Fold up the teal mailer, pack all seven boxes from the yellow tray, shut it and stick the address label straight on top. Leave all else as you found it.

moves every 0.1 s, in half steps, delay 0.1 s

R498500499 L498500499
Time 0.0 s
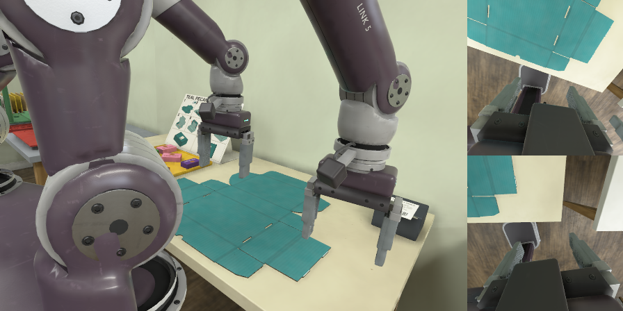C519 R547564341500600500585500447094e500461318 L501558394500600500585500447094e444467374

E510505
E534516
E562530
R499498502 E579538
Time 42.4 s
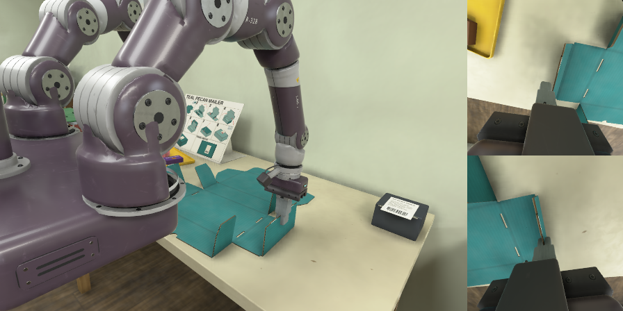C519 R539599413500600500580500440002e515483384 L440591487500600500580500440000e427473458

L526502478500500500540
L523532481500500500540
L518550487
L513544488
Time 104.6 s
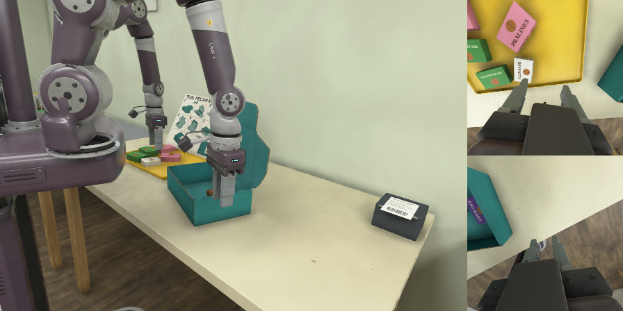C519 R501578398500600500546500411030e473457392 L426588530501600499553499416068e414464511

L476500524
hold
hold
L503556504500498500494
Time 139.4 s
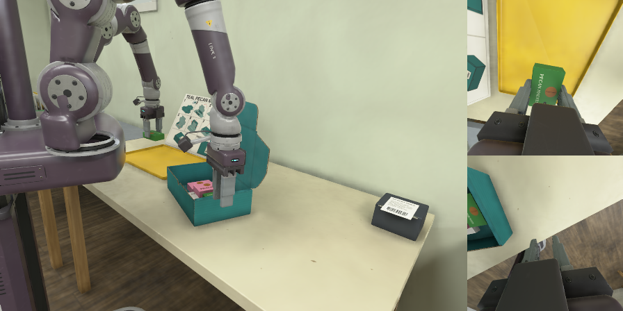C519 R501578398500600500546500411030e472457392 L420585558500600501445501417053e406470524

L586496387496456498500
L587500385496456498500
L587500385498454499500
L585500384498454499500
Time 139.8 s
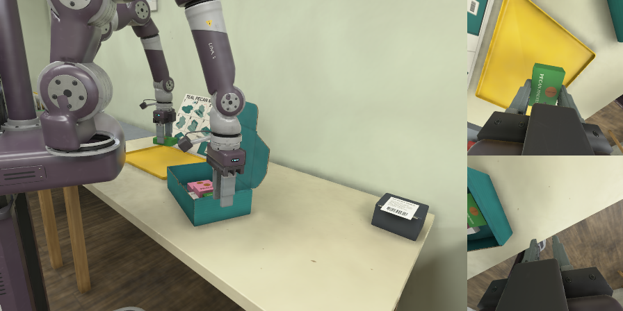C519 R501578398500600500546500411030e472457392 L438584534499600501474501403053e418464511

L585498384497456496500
L586498387497456496500
L586500387496454498500
L585500384496454498500
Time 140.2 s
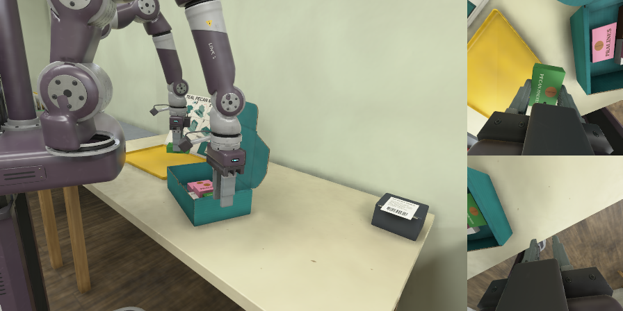C519 R501578398500600500546500411030e472457392 L456584511499600501508501400053e430463497

L585498384497456496500
L585498384497456496500
L580498393497458496500
L549500431498474499500
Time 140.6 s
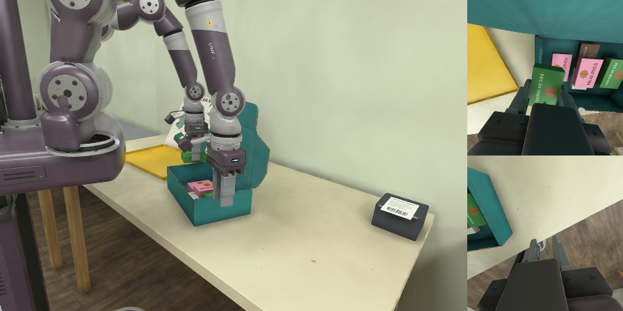C519 R501578398500600500546500411030e472457392 L474584487500600501540501408053e440465481

L518500473498490499500
hold
hold
hold
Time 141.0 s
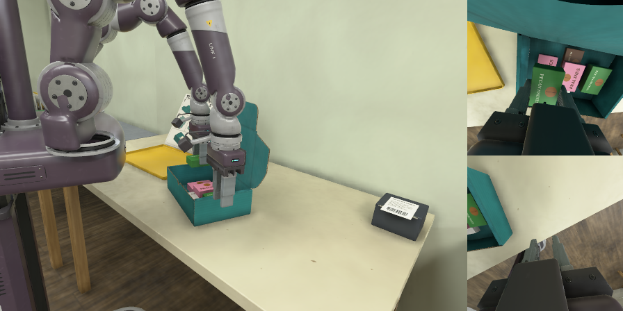C519 R501578398500600500546500411030e472457392 L478584481500600500547500412053e443467476

hold
L500554500
L500602500
L499592502
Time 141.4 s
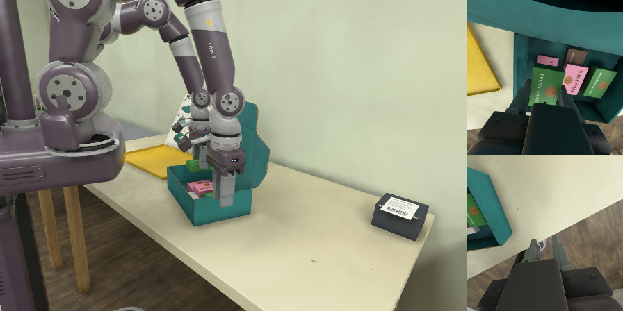C519 R501578398500600500546500411030e472457392 L478592481499600500547501412053e445470476

L500554500
L498524499499500497500
L498512499498500499514
L497504501500500500509
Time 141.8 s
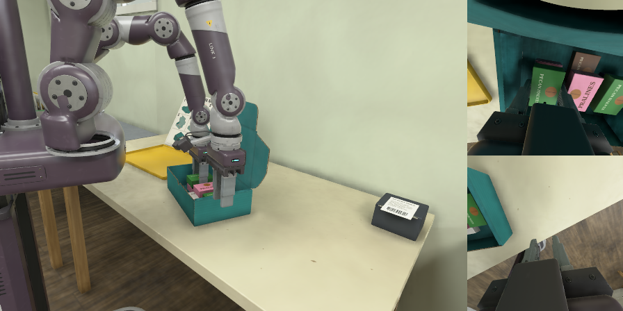C519 R501578398500600500546500411030e472457392 L478602481500600500547500412053e451481477

hold
L498498499
hold
hold
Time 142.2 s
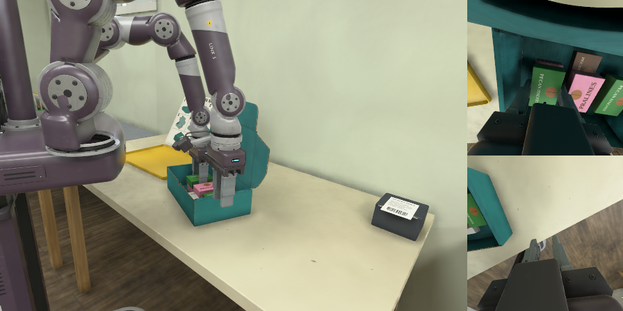C519 R501578398500600500546500411030e472457392 L478603481500600500547500412062e452481477

hold
L500496500
L498490499
L498476499
L497460501500502500503
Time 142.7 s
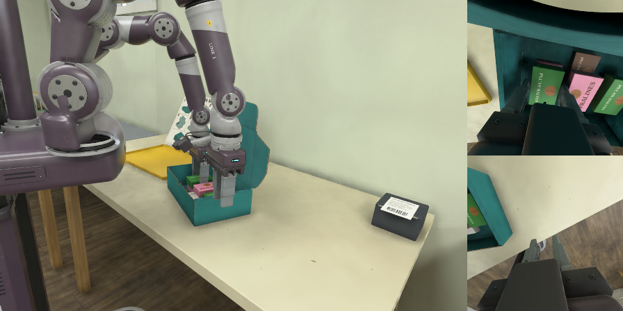C519 R501578398500600500546500411030e472457392 L478602481500600500547500412062e451480477

L495432506500510500500
L490408515500524500510
L481408528500548500500
L472420542499572502509
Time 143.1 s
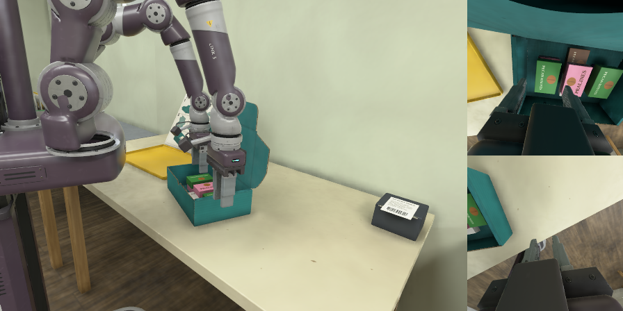C519 R501578398500600500546500411030e472457392 L478588482501600500539500408075e444469477

L471426548501582503500
L473426549502584501510
L479424550502586501500
L491422552504586500500
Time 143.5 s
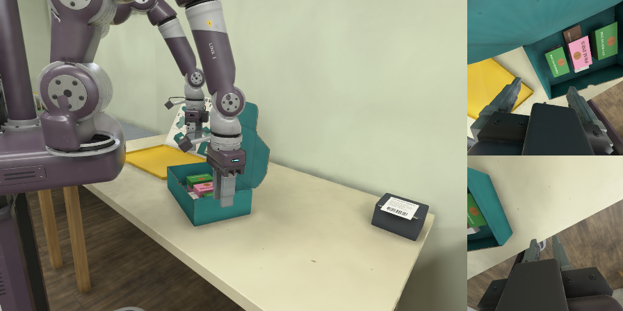C519 R501578398500600500546500411030e472457392 L472570493501600500475500403094e429455482

L514422552508580497500
L538422553511574492500
L557422554512568490500
L571430550512562490500
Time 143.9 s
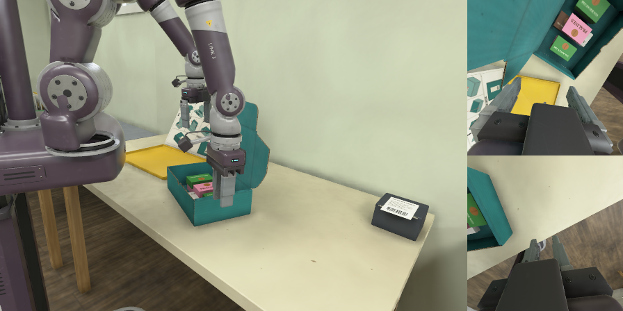C519 R501578398500600500546500411030e472457392 L475555502506600503431506428094e424451482

L586458533507540495500
L596488509503516499500
L588504464
L571506428
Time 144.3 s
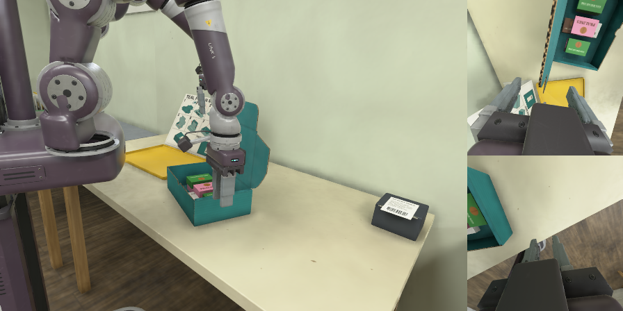C519 R501578398500600500546500411030e472457392 L493545509510599505412512454094e430454485

L559508434500500500500
L553514462
L536518487
L516518499500498496500
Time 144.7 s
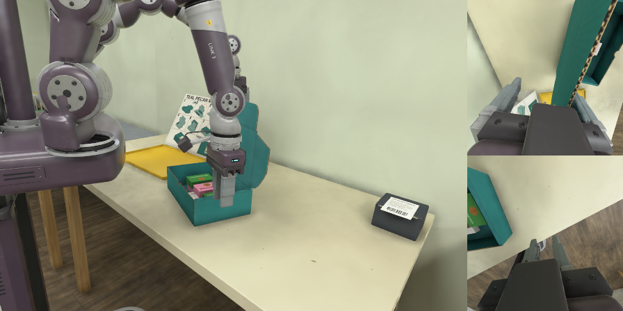C519 R501578398500600500546500411030e472457392 L506547498509599506412511454094e440460481

L500508500506498485500
L494498499512500477500
L492496498516500472500
L492496498518500469500
